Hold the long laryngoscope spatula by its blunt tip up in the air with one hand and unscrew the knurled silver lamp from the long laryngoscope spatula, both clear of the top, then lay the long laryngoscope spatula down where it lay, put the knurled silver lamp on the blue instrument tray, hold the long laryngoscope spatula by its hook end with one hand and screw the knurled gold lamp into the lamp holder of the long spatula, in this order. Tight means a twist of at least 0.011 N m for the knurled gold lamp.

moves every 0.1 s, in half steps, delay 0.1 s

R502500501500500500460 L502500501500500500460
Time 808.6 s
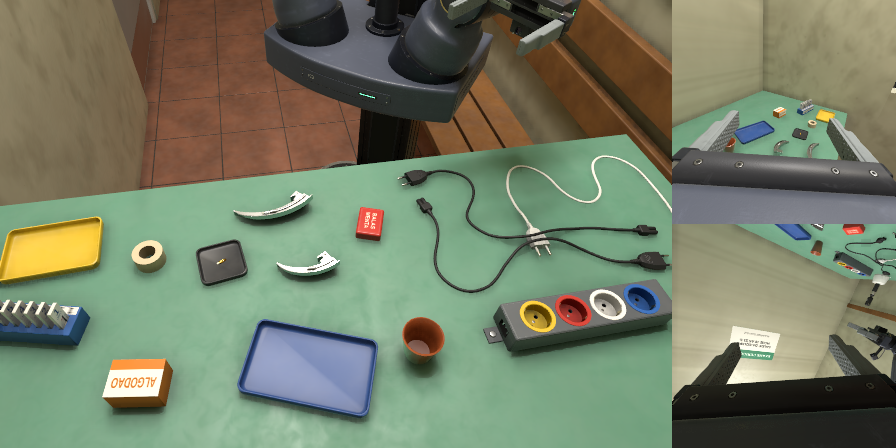C551 R438574446548507412580538547110e452511526 L553576400422507438438501578110e573506471

R504508490493496507460 L488510500500506493460
R510524473482492517460 L468526498500516481460
R513534461474488522500 L451538495500524474460
R515538458472488525500 L447542494499526471460
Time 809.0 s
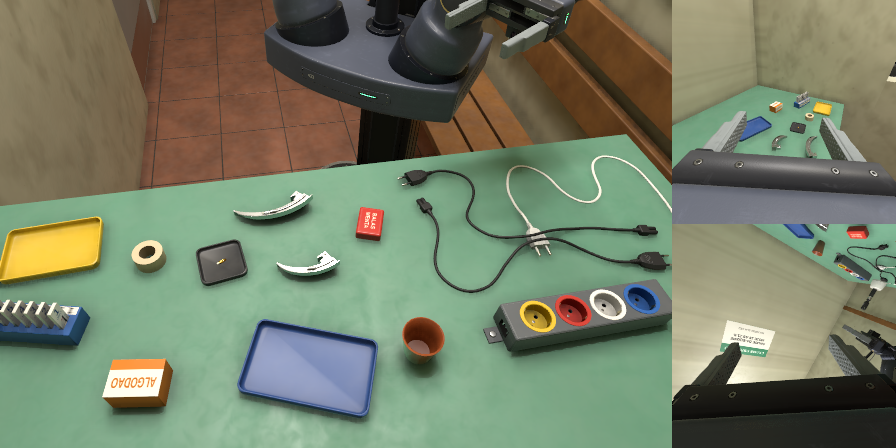C551 R439578441552502414573550546097e443514522 L547580399418516446446507584077e576506470

R516538460474488526460 L450542497499524471460
R518538461474488526460 L452542498499524471461
R516536463472488525460 L453540499501524472500
R516538460472488525473 L454542497501526472500
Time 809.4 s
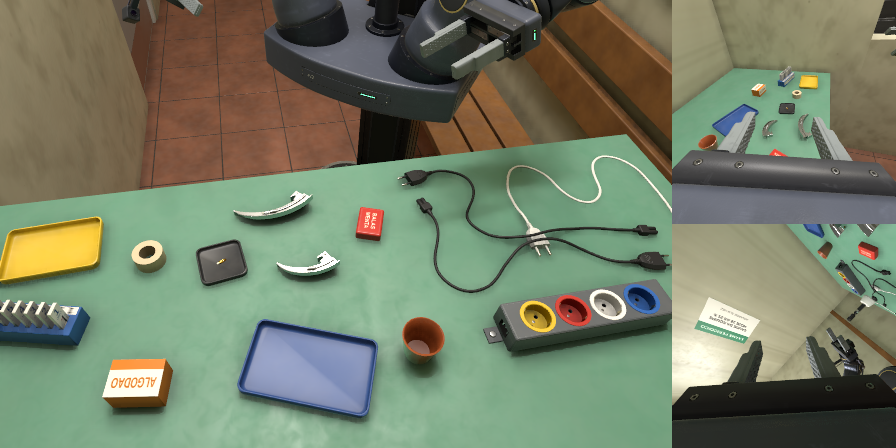C551 R443587433559496420558571540040e428521513 L536589398414533461464516592070e581507467

R516538460472488525500 L454540497499524471500
R518538461474488526500 L454540497499524471500
R516538463474488526500 L454542497501524469500
R516538463474488526500 L457542496502526471500
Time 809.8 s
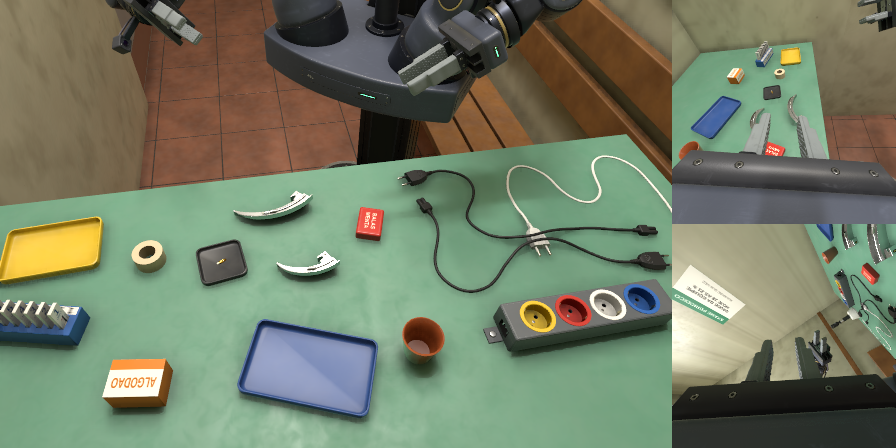C551 R446595424568492427541587528027e418531504 L526598397417551477486521597031e587508460

R515540462472488525500 L456542498501526472500
R516538463472488525500 L456540498499524471500
R518538461474488526500 L456540498499524471500
R516540463474488526500 L457538496499526471500
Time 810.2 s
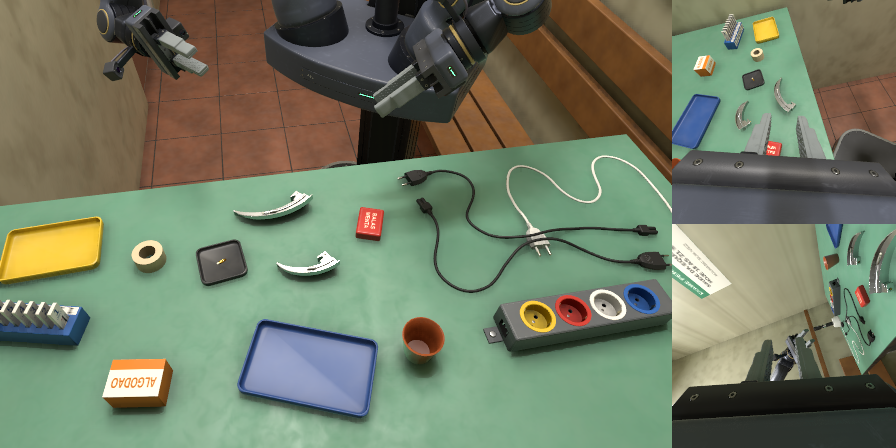C551 R449603416575491435522597513027e411541495 L517607396427568491508521597031e593512446

R516542460472486525500 L457538496499526471500
R515542462472488525500 L458538495499524471500
R516540463474488526500 L460540496499524471500
R515538465474488526500 L462540497499524471500
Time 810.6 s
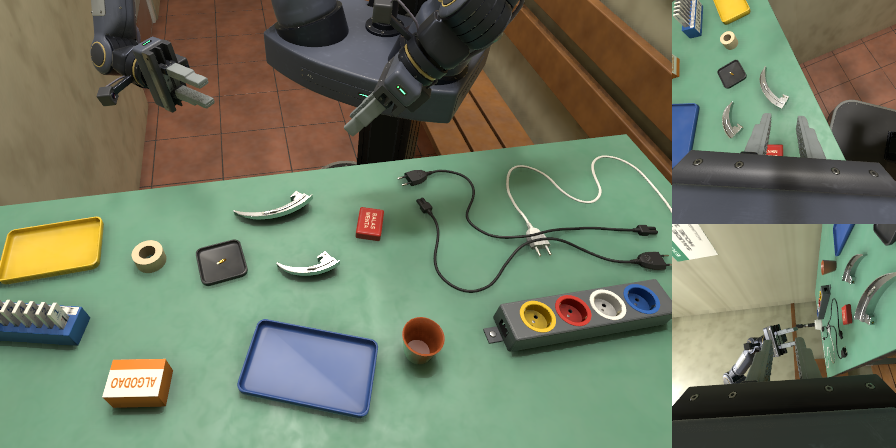C551 R452612408583493444504600494027e408551485 L508615395442581504530517594031e590517429

R515540462474488526500 L460538496499524471500
R514540464472488525500 L461538494499524471500
R513530473479492518500 L461538494499524471500
R506514487492496509500 L463536495499524471500
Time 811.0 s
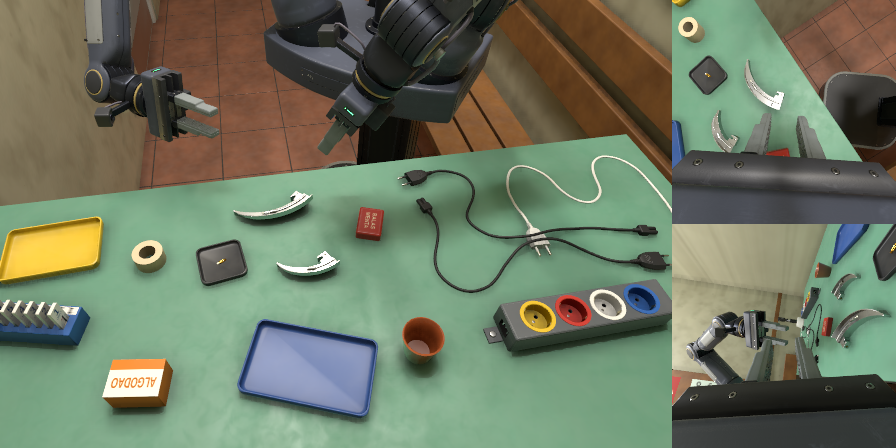C551 R455620400588498452489596475027e407560477 L499624393461591513549508587031e576522415

L463536495499524471500
R501498503 L463536495499526471500
L467548500500522478500
L471564505500514486500
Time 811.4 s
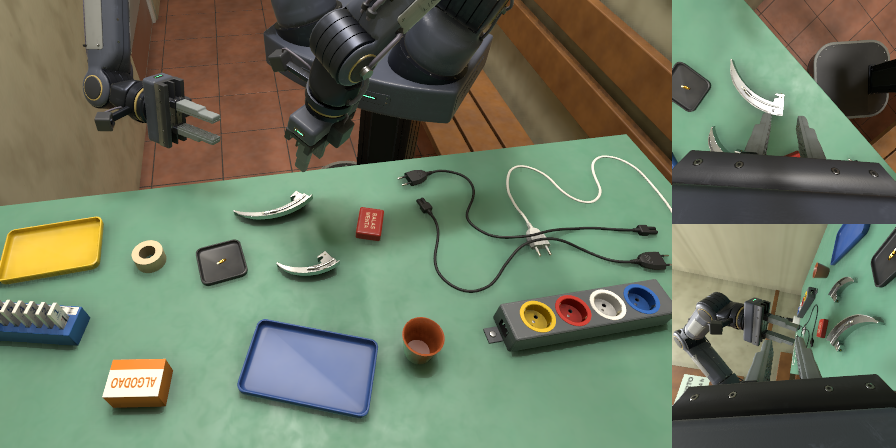C551 R455621400588499452488596475027e408559476 L491632392482597518564497577031e559528407

L481558507500506493500
L492528505499502497500
hold
L502498501
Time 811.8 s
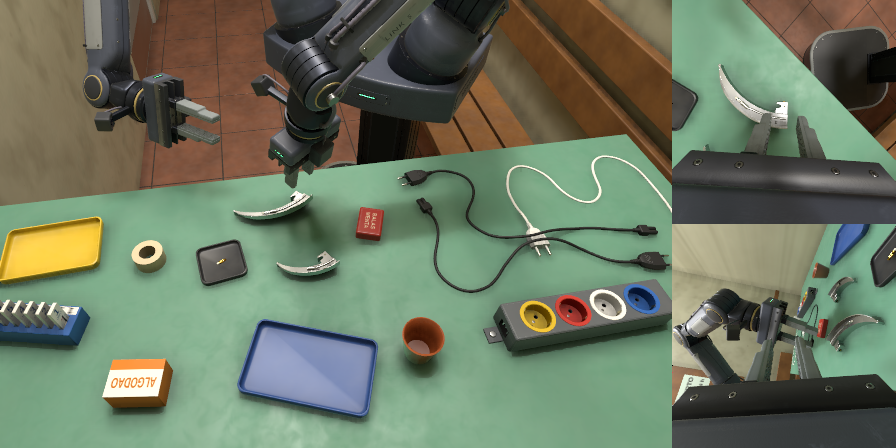C551 R455620400588499452488596475027e408559476 L488640393487597518566495575031e553532404

hold
hold
L502498501
R503498502
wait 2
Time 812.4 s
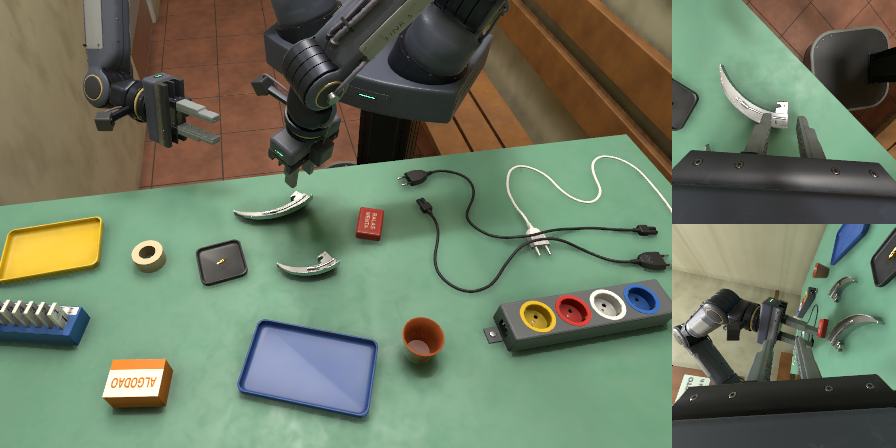C551 R455620400588499452488596475027e408559476 L488640393486597518566495575031e553532404

L501502503
L496526507500496500500e488518485
L488552511500492500500
R502498501 L487562513
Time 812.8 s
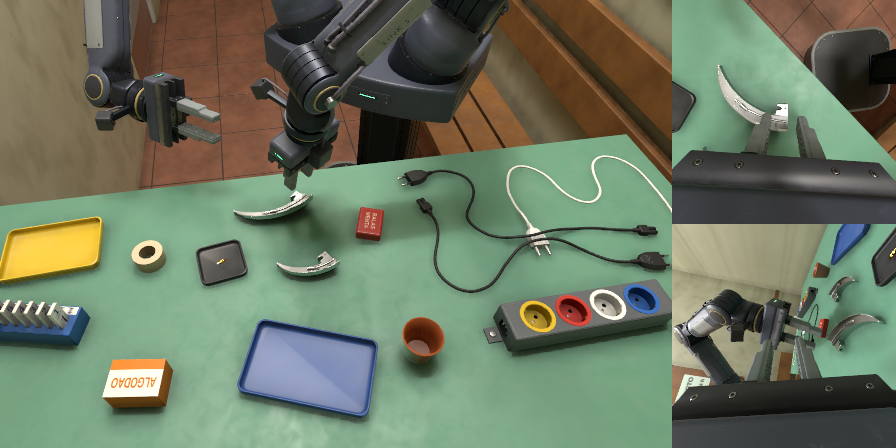C551 R455620400588499452488596475027e408559476 L487645394486597518564495577031e550535402

L490556512500496500500
L494542510
L497526505
L500512504
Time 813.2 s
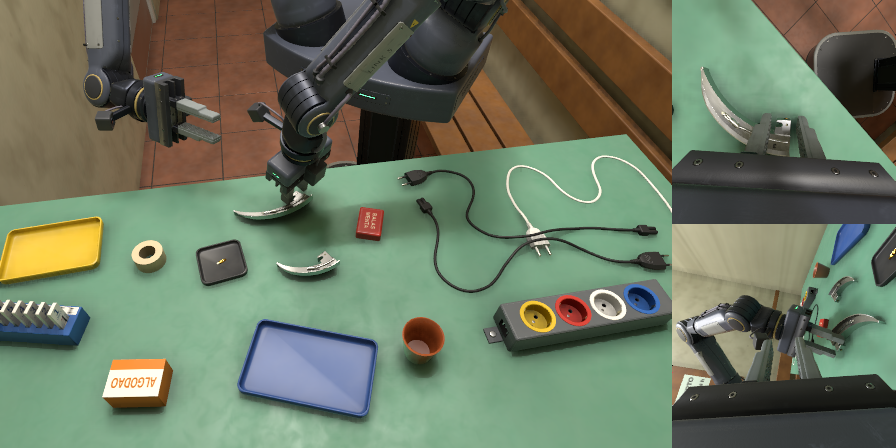C551 R455620400588499452488596475027e408559476 L485655396486597518562495578031e545540399

hold
hold
L500498500500500500469
hold
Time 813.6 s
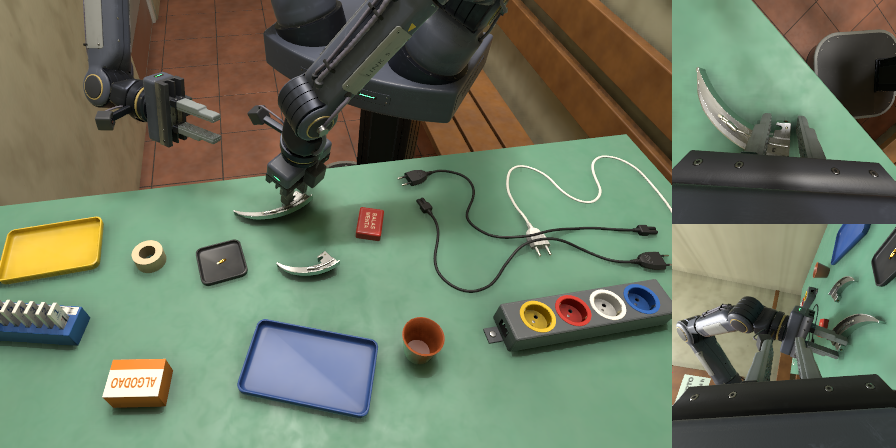C551 R455620400588499452488596475027e408559476 L485655396486597518562495578031e545540399

hold
hold
hold
hold
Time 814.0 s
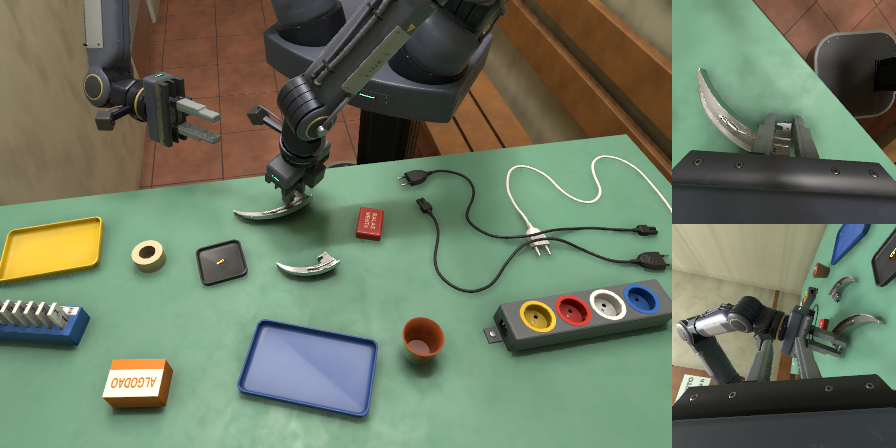C551 R455620400588499452488596475027e408559476 L485655396486597518562495578019e545540399

hold
hold
L503466502
L504434500499500502500
L510422499493506503500
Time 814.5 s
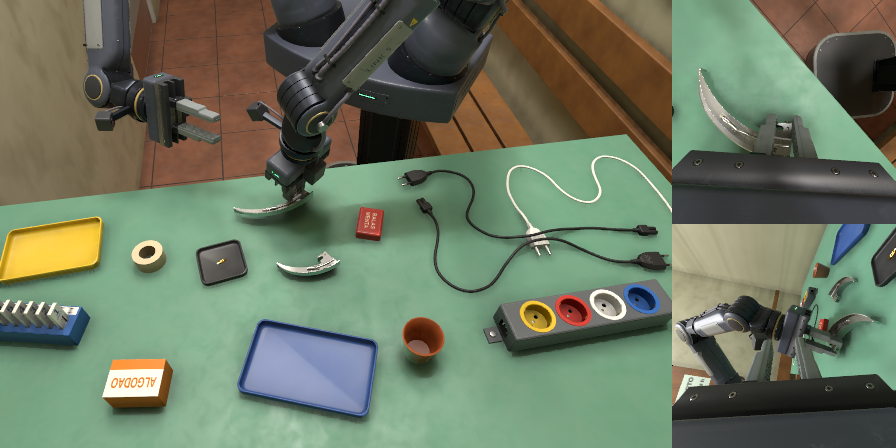C551 R455620400588499452488596475027e408559476 L485649396485597518562495578019e547536402

L517430496491512504500
L519440496486518507500e543464525
L520448494482524510500e546468525
L525452495479526510500e546468529
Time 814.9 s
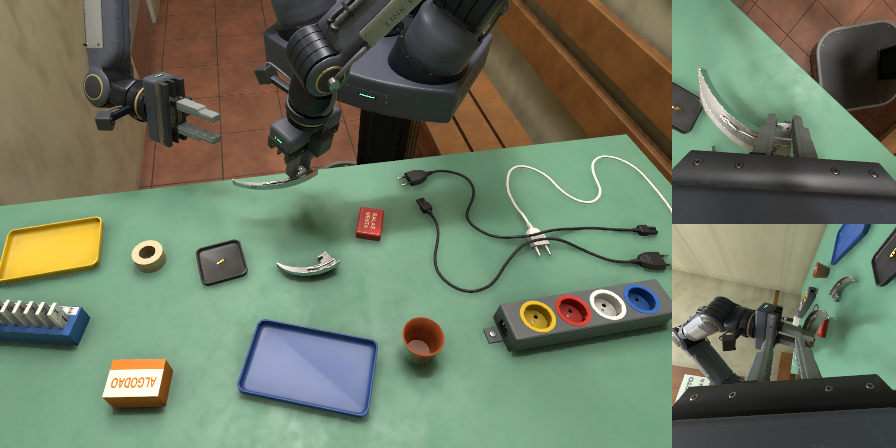C551 R455620400588499452488596475027e408559476 L489636395483598510571505570019e556528408

R507498497 L526450493476528511500
R535498482 L528450494476528511500
R563498469 L525454495479526510500
R551498476 L515472498488516507500
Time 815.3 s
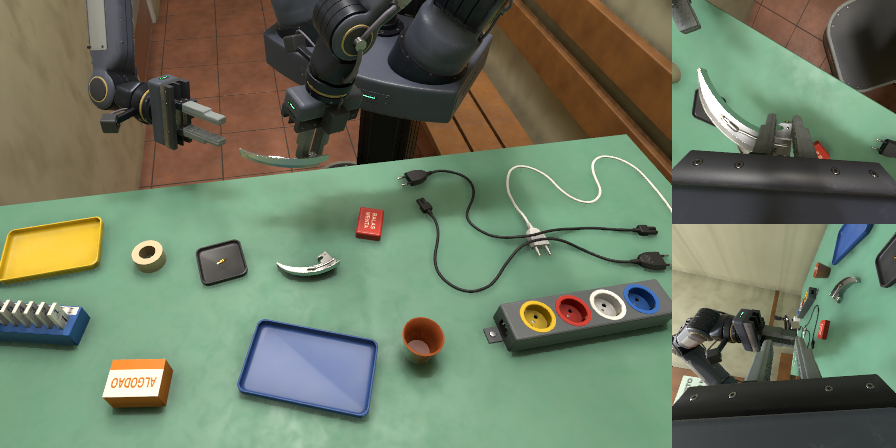C551 R462620396588499452488596475027e409560473 L494626393476597498582521553019e566521416

L507488500
hold
hold
hold
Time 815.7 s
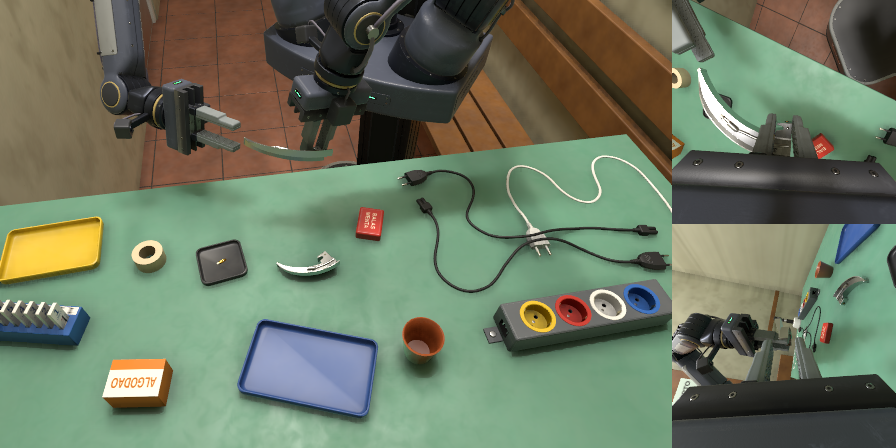C551 R464620395588499452488596475027e410560472 L494625393475597497584523550019e568520417

hold
R521498490
R541498481
R548498476499500502500
R542498479
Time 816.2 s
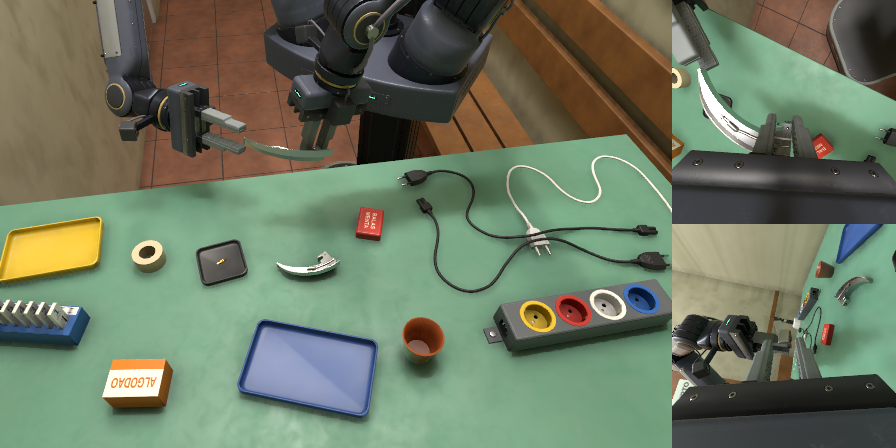C551 R469620393588499453488596475027e411561470 L494625393475597497583523550019e568520417

R533498485
R523498491
R512498496
hold
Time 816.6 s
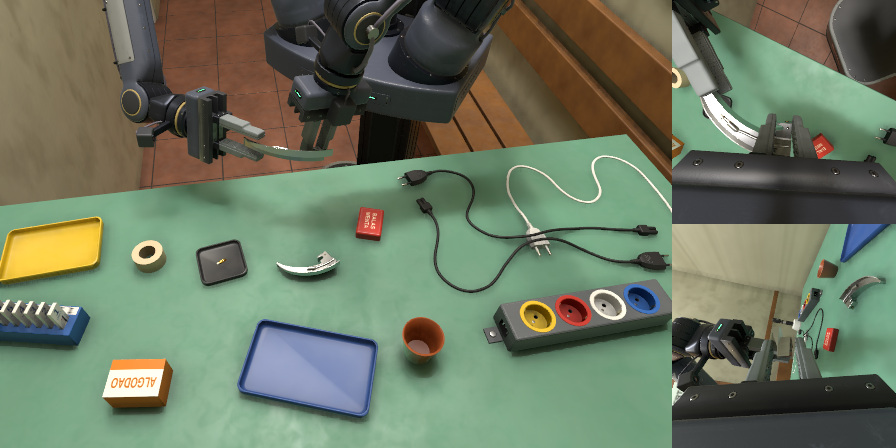C551 R475620389588499452487596475027e412561467 L494625393475597497583523550019e568520416

R502498501
R502498501500500500473
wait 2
R501498503
hold
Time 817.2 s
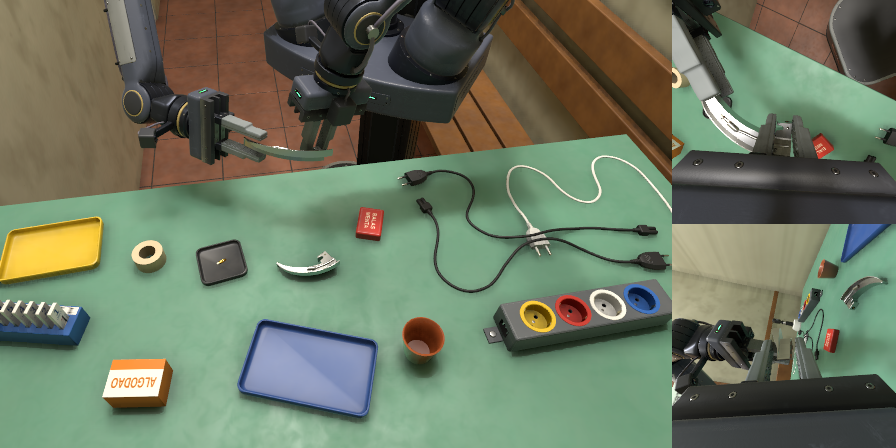C551 R475620389588499452487596475020e412561467 L494625393475597497583523550019e568520417

hold
hold
hold
hold
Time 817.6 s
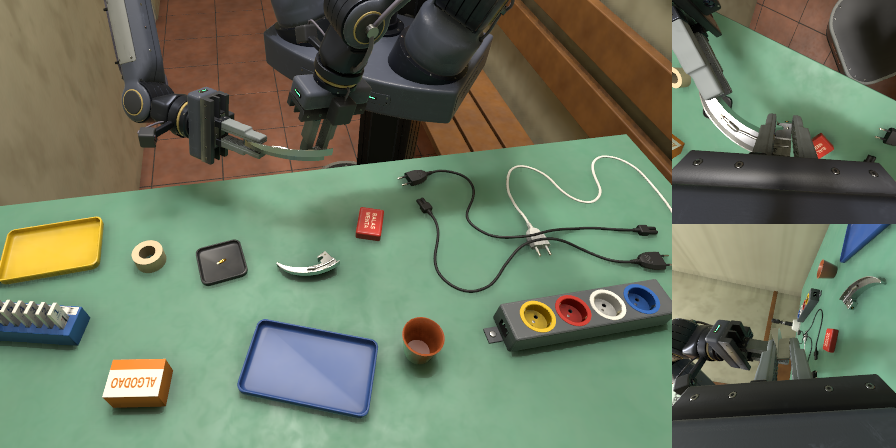C551 R475620389588500452486596475014e412561467 L494625393475597497583523550019e568520417

hold
hold
R501496503
hold
hold
L502500501500500500512
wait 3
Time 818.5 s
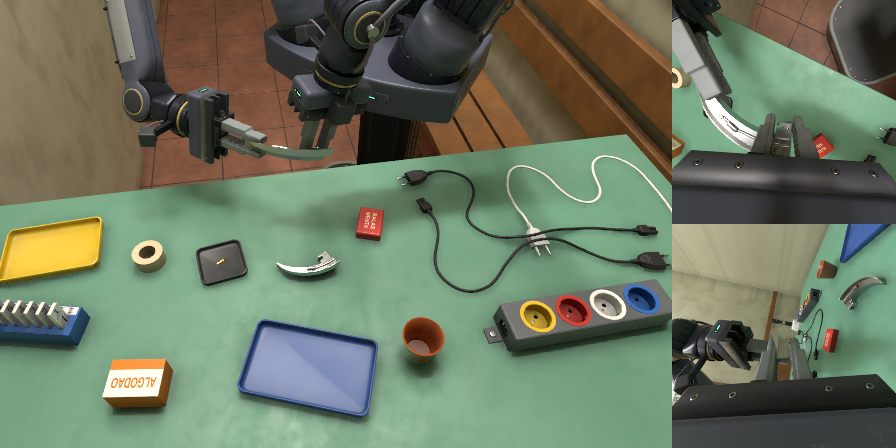C551 R475620389588499452487596475014e412561467 L494625393475597497584523550031e568520417

hold
hold
L506478502
L515442502
L517434504
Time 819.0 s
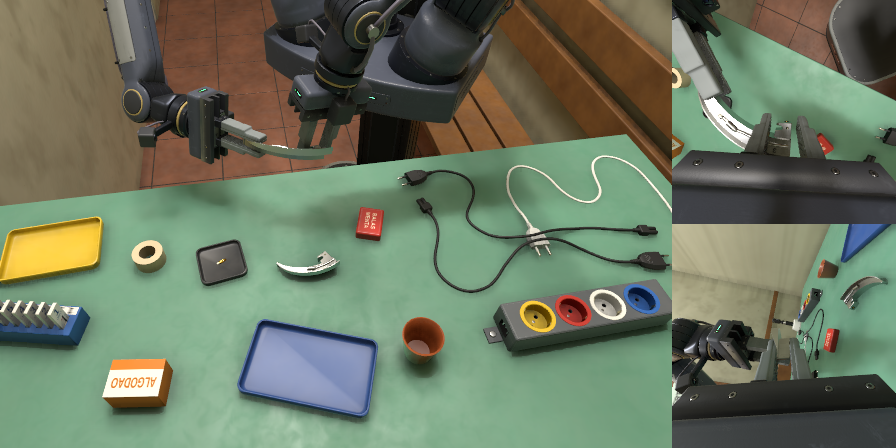C551 R475620389588499452487596475014e412561467 L495622393475597497584523550031e571518419

L511462502
L503490502
hold
hold
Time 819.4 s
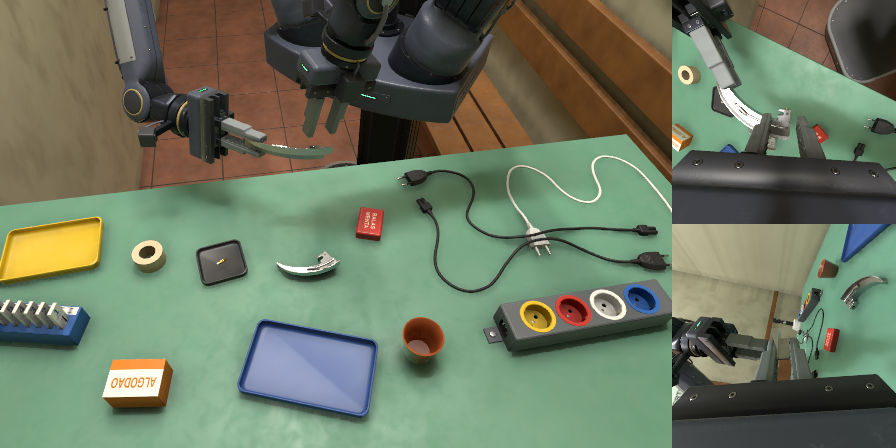C551 R475620389588499452487596475014e412561467 L497615393475597497584523550031e573517422

hold
L493494500495492508469
L484488499491482518500
L479488499489476521500
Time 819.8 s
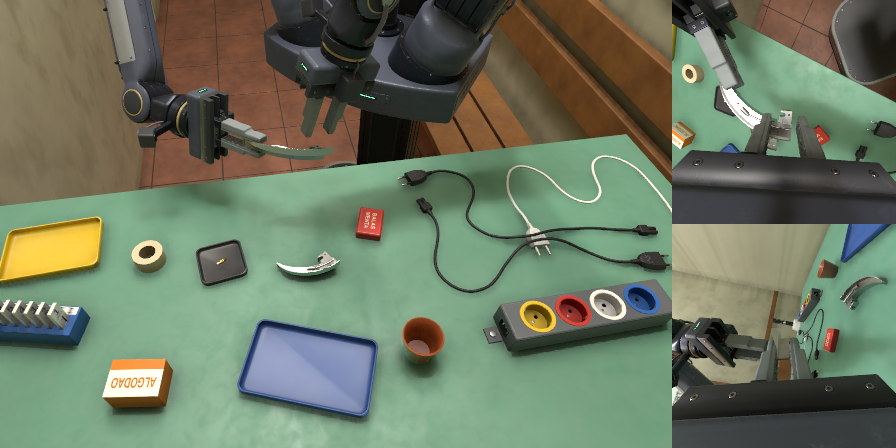C551 R475620389588499452487596475014e412561467 L495614393469595493579530554023e574516424

L478492498488476523500
L478496498488476523500
L479494499489474524500
L479494499489474524500
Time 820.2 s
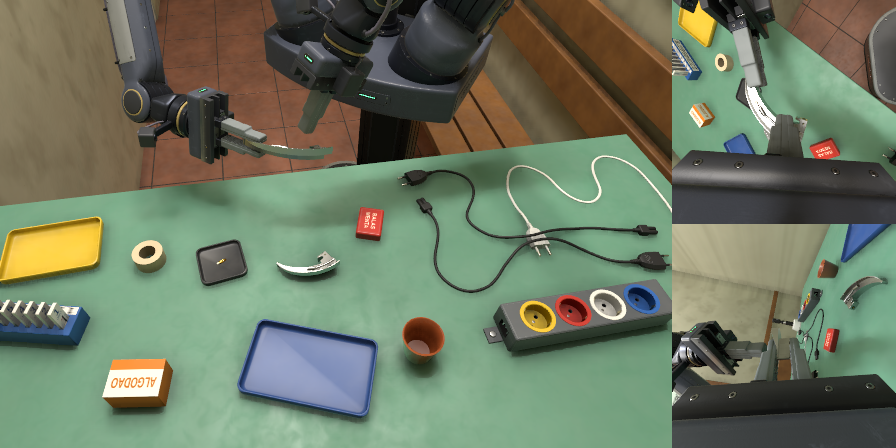C551 R475620389588499452487596475014e412561467 L490613392457588478562546563000e573514429

L479494499488476523500
L484494499491482518500
L490494501494488513500e473490528
L493500500495490511500e462490530
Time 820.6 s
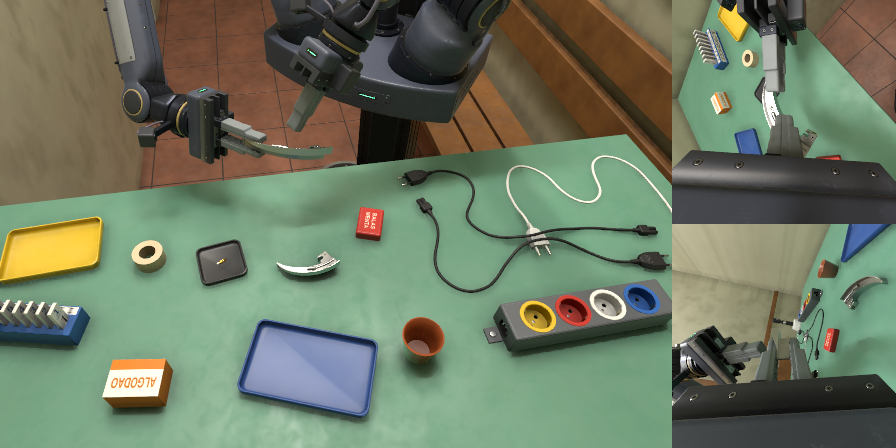C551 R475620389588499452487596475014e412561467 L487612392450580467547557567000e567511435

L492502502496490510500
L492500505496490510500
L493502503496488510500
L491492499492486512500e388502611
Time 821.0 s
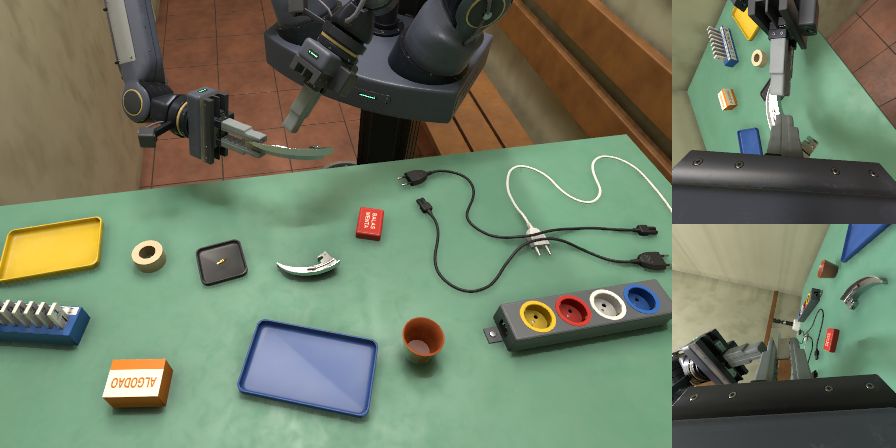C551 R475620389588499452487596475014e412561467 L485613392447575462538562569000e553508448

L492486495491484513500
L489486495490484515500
L489492495490480520500e414530575
L485494493488476523500e413538573
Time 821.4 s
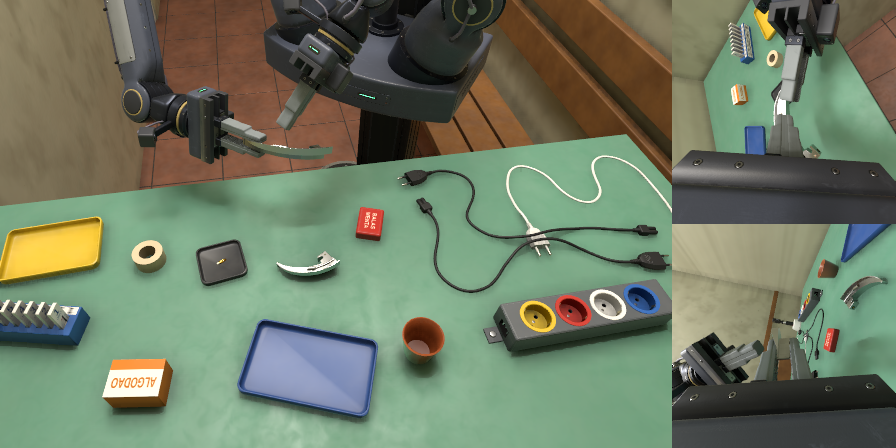C551 R475620389588499452487596475014e412561467 L482611391444567451522569569000e535512466

L487496491486476522500e421542561
L489502488489482517500e439536532
L491512480e458524492
L494516480498496503500e475512472
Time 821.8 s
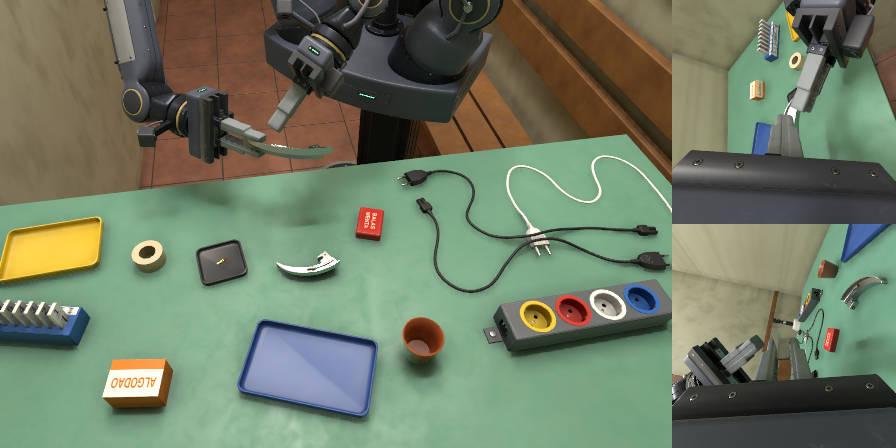C551 R475620389588499452487596475014e412561467 L479612389444556439505576565000e522519473

L499510487e488504478
L501502498e498502492
Le499500497
hold
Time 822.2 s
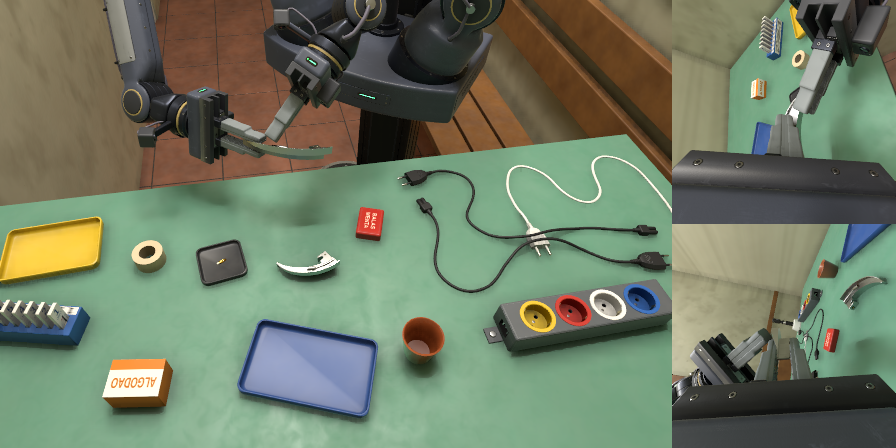C551 R475620389588499452487596475014e412561467 L479613387444556438504576565000e520519471

L500500500
L499504497
L500504496502500501500e501498479
L502506497e504496474
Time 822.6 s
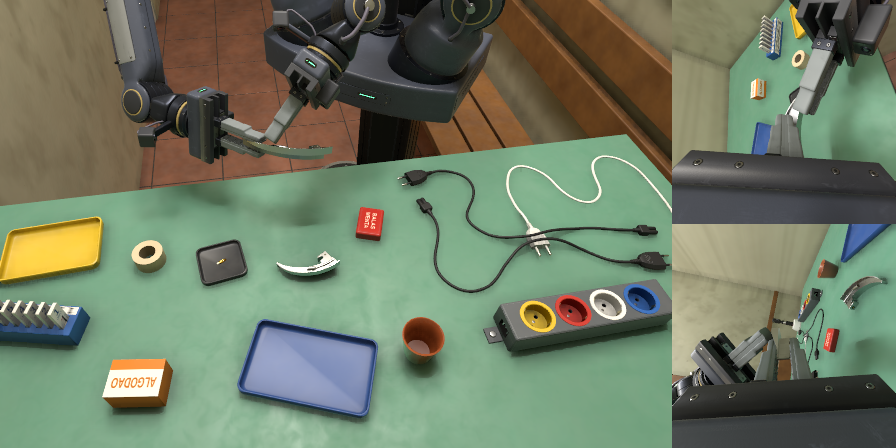C551 R475620389588499452487596475014e412561467 L478614386444556439504576565000e520519469

R503498502498500499500 L502508497e501498479
L502510497e496502483
L501510498e495504485
L503510499e494504487
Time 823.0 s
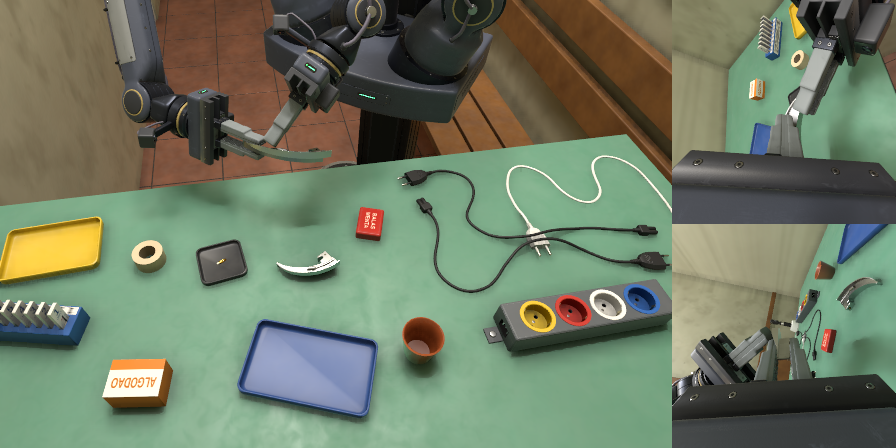C551 R475621389587501451486596476014e412561467 L478615386444556439504576565000e521519466

R505490503 L503512502e491504487
L503514502e489506491
L504514505e488508497
L505512508
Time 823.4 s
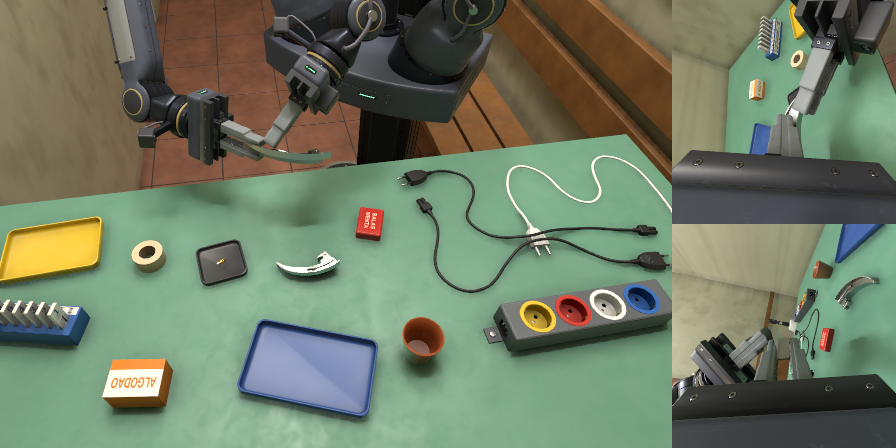C551 R475622389587502451485596476014e412561467 L478616386443555439504576565000e520519466

L505508508
L505506503501500498500
hold
hold
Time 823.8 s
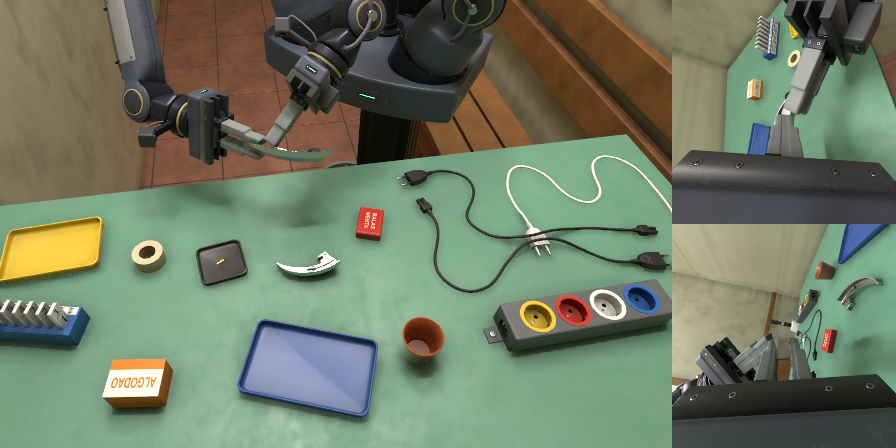C551 R475621389587500451486596475014e412561467 L478617388443556439504576565000e520519466

hold
L503498507504502500500
L505490510508506503500
L504480500
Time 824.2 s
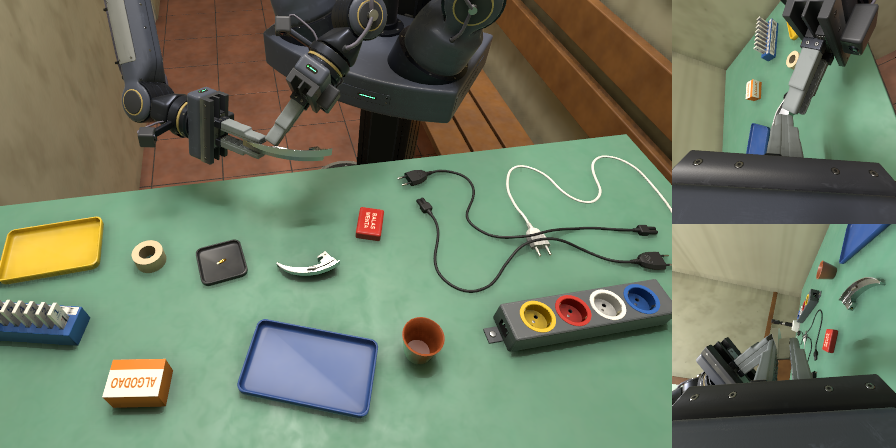C551 R475620389588499452487596474014e412561467 L479616389442557442505574567000e523517464

L502476485
L500486481
L499500487
L500508500
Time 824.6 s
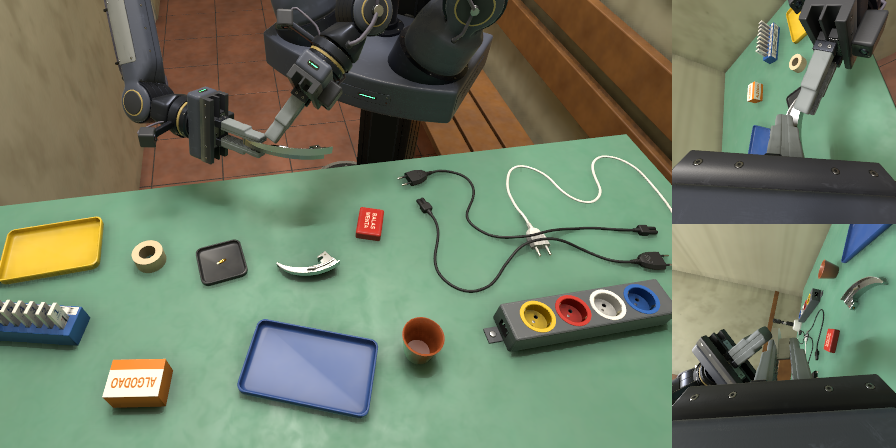C551 R475620389588499452487596475014e412561467 L478614386441557443505573568000e527515460

L502512508
L504518517
L503520521503500499500
L504508517507502500500
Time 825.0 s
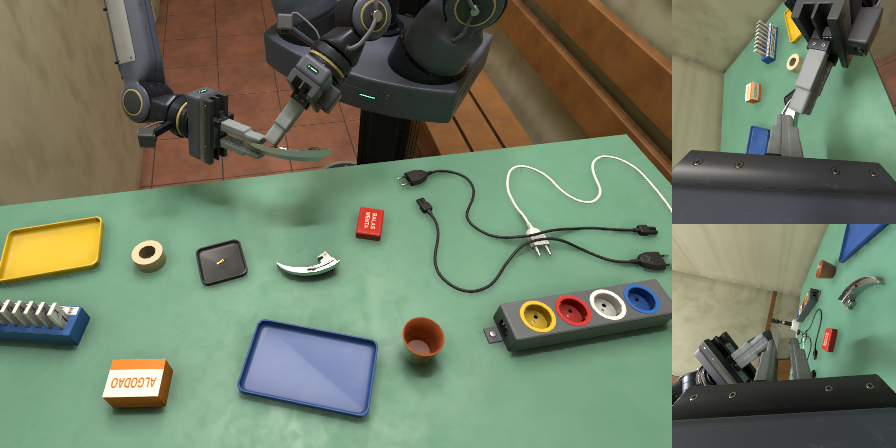C551 R475620389588500452486596475014e412561467 L478616388441557443505573568000e525516462

L504494509511504502500
L503480495e555476459
L500474481503502502500e546482465
L500484478
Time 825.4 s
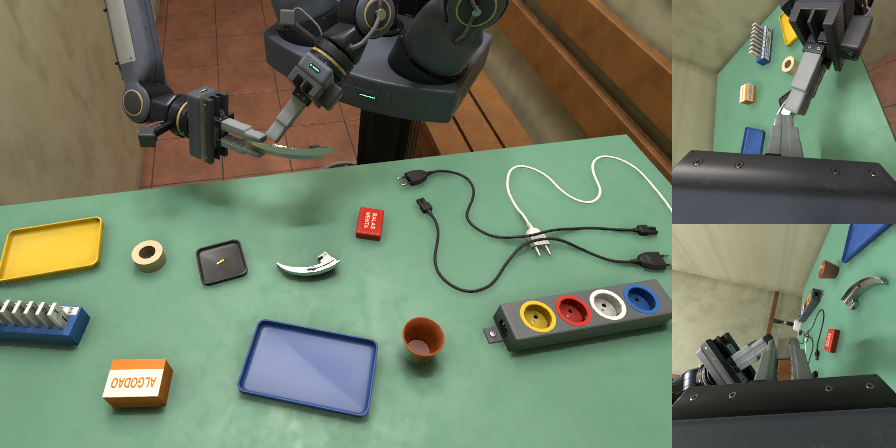C551 R475620389588499452487596474014e412561467 L478614387439559447505570571000e533513456

L500502488
L499510502
L502512511
L504516519
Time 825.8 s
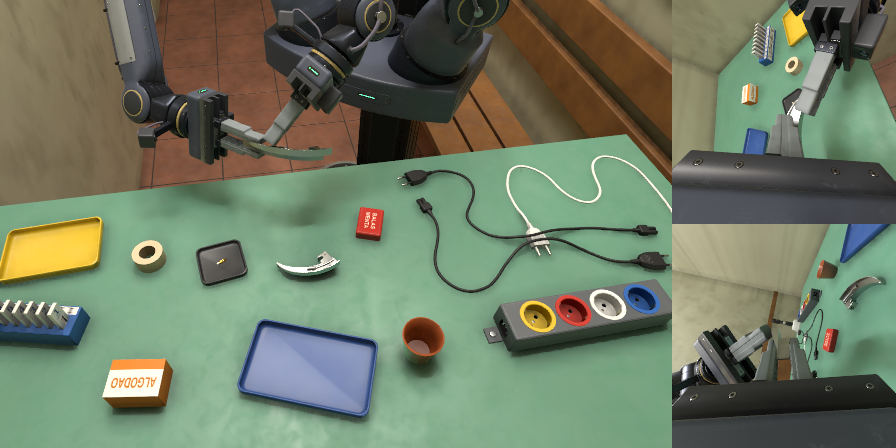C551 R475621390588500452487596475014e412561467 L478615386439559447505570571000e532513454

L505518522
L504508517502502501500
L504494509501504503500
L502480494
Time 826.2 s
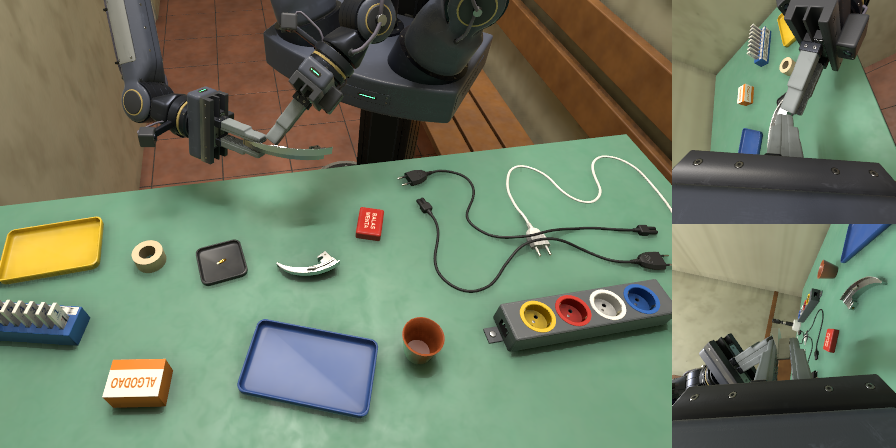C551 R475620389588499452487596474014e412561467 L479616389438558448506570571000e531514455

L500476481
L500486478
L501500487
L502508501
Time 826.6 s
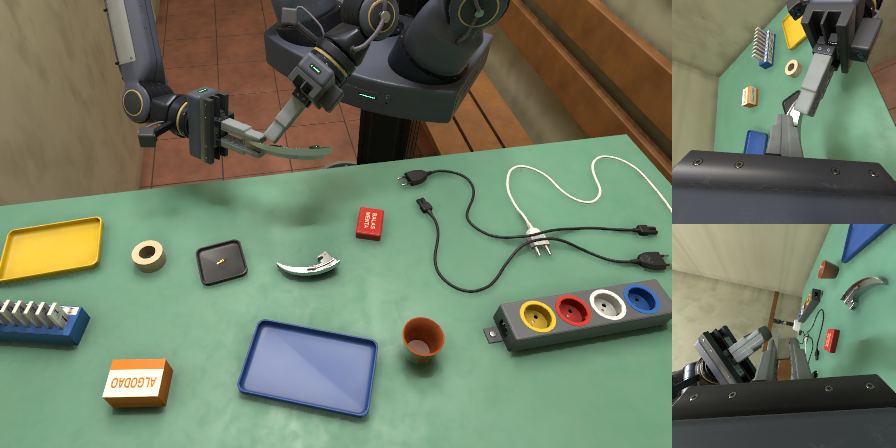C551 R475620389588499452487596474014e412561467 L478614385437558448506570571000e535512452

L502512511
L503516518
L503518521e475510513
L503508518502502501500e488504507
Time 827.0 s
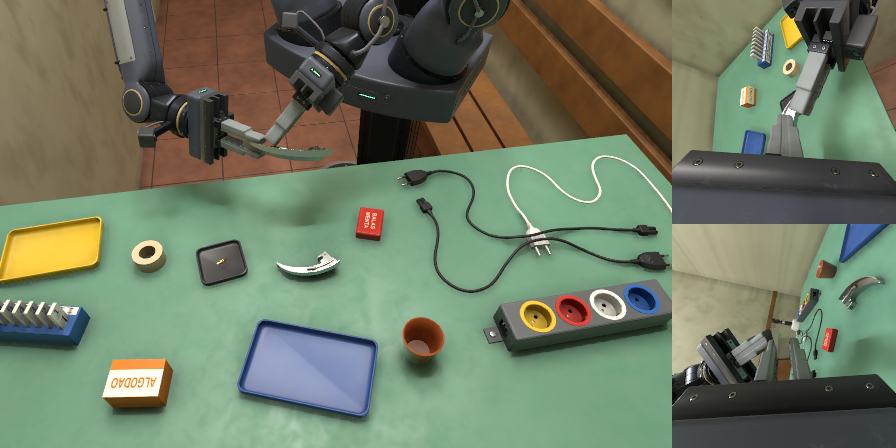C551 R475620389588500452486596475014e412561467 L478616388437558448506570571000e531514454

L504494509501504503500
L503480495
L502476482
L498486480
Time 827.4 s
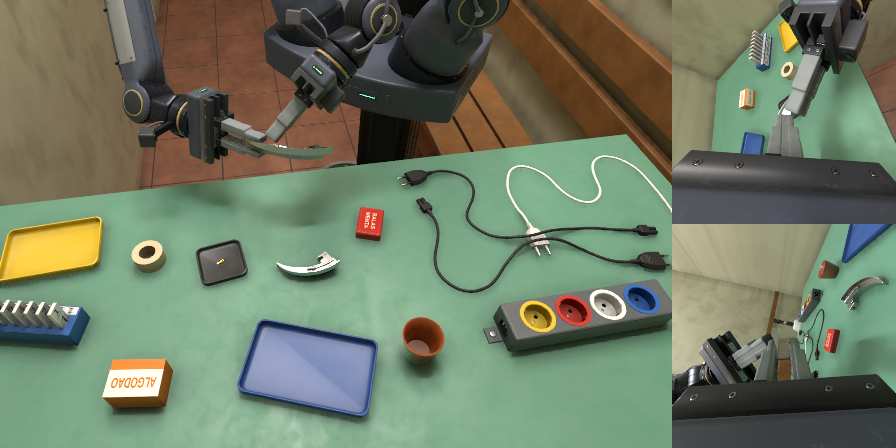C551 R475620389588499452487596474014e412561467 L479614387435557449506570571000e535512452

L499500487502500501500
L500510500
L502512511
L504516519
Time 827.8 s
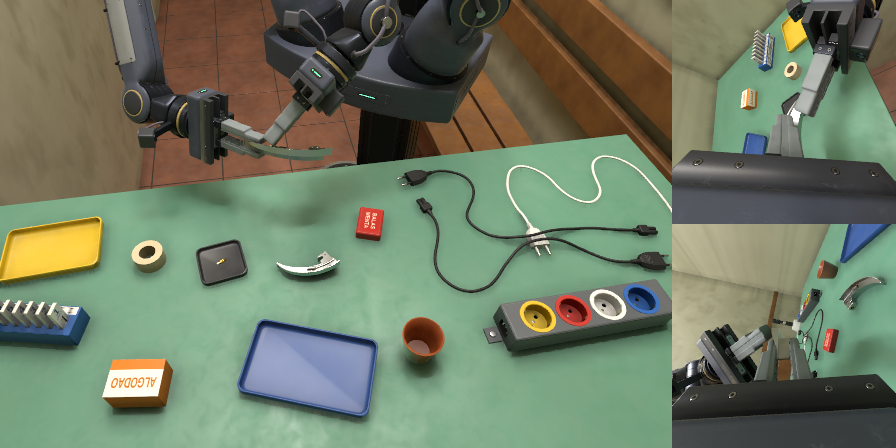C551 R475621389588500452487596475014e412561467 L478615386435557450506570572000e534513450

L505518522
L505508515499502502500
L505492508500504504500
L503478495e523492493
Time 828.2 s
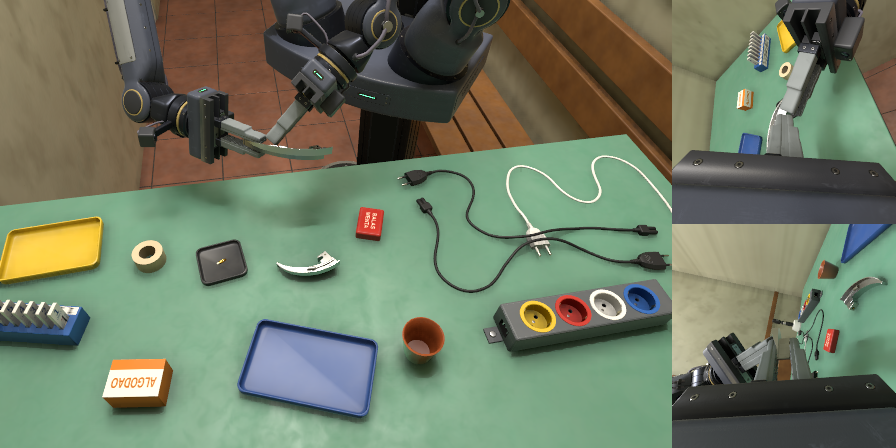C551 R475620389588499452487596474014e412561467 L478616389434556450506570571000e533513451

L502476482
L498486480
L500500486
L500510500
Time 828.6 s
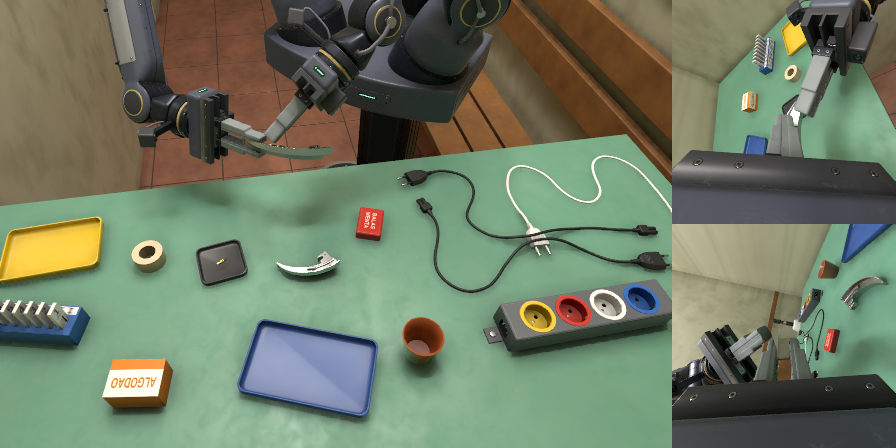C551 R475620389588499452487596474014e412561467 L478614386433556451506570571000e536513449

L502512511
L503516518
L504516519
L503506514
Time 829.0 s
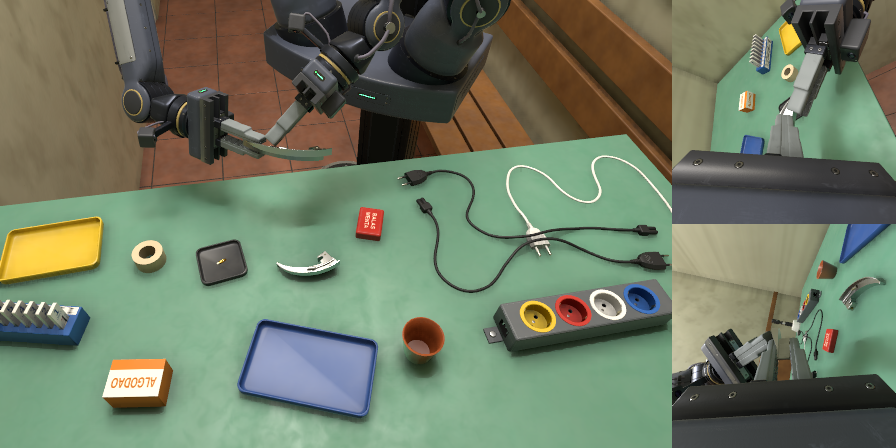C551 R475620389588499452487596475014e412561467 L479616388433556451506570571000e532514450

L504492509
L502478494
L502476482
L500486478e509498489
